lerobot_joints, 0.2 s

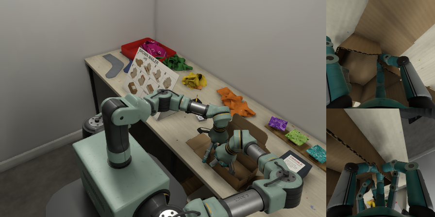R joints 94 21 -107 91 -95 66 107, 520 1 46, -4 35 -94, -48 81 32, 0, tips 0 -7 131, 10 5 131, -5 2 131. L joints 82 17 -86 79 -136 105 97, 593 65 38, 9 -1 -100, 37 93 2, 67, tips 0 7 145, 90 -60 131, -8 -5 146. Torso joints 330. Base. Camera -149 -433 984, 48 61 -63, 80 -60 3
{"right_j1.pos": 93.6, "right_j2.pos": 21.1, "right_j3.pos": -106.9, "right_j4.pos": 91.3, "right_j5.pos": -94.5, "right_j6.pos": 66.2, "right_j7.pos": 107.2, "right_grip.pos": 0, "right_thumb_x.pos": 0.0, "right_thumb_y.pos": -7.4, "right_thumb_z.pos": 131.5, "right_index_x.pos": 10.4, "right_index_y.pos": 5.2, "right_index_z.pos": 131.2, "right_middle_x.pos": -5.0, "right_middle_y.pos": 1.6, "right_middle_z.pos": 131.5, "left_j1.pos": 81.8, "left_j2.pos": 17.3, "left_j3.pos": -86.1, "left_j4.pos": 78.6, "left_j5.pos": -135.7, "left_j6.pos": 104.6, "left_j7.pos": 96.5, "left_grip.pos": 47, "left_thumb_x.pos": 0.0, "left_thumb_y.pos": 6.7, "left_thumb_z.pos": 145.4, "left_index_x.pos": 90.1, "left_index_y.pos": -59.9, "left_index_z.pos": 131.3, "left_middle_x.pos": -7.6, "left_middle_y.pos": -5.4, "left_middle_z.pos": 146.0, "t1.pos": 329.6, "forward.pos": 0.0, "left.pos": 0.0, "turn_left.pos": 0.0}

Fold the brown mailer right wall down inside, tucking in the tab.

{"right_j1.pos": 93.6, "right_j2.pos": 21.9, "right_j3.pos": -107.1, "right_j4.pos": 92.8, "right_j5.pos": -95.3, "right_j6.pos": 65.7, "right_j7.pos": 109.3, "right_grip.pos": 0, "right_thumb_x.pos": 0.0, "right_thumb_y.pos": 2.9, "right_thumb_z.pos": 123.4, "right_index_x.pos": -3.5, "right_index_y.pos": -2.0, "right_index_z.pos": 119.8, "right_middle_x.pos": 10.6, "right_middle_y.pos": -6.4, "right_middle_z.pos": 118.4, "left_j1.pos": 81.5, "left_j2.pos": 16.7, "left_j3.pos": -86.6, "left_j4.pos": 79.2, "left_j5.pos": -136.9, "left_j6.pos": 104.0, "left_j7.pos": 97.5, "left_grip.pos": 36, "left_thumb_x.pos": 0.0, "left_thumb_y.pos": 0.1, "left_thumb_z.pos": 142.2, "left_index_x.pos": 80.5, "left_index_y.pos": -56.7, "left_index_z.pos": 138.6, "left_middle_x.pos": -0.4, "left_middle_y.pos": 2.1, "left_middle_z.pos": 141.0, "t1.pos": 329.4, "forward.pos": 0.0, "left.pos": 0.0, "turn_left.pos": 0.0}
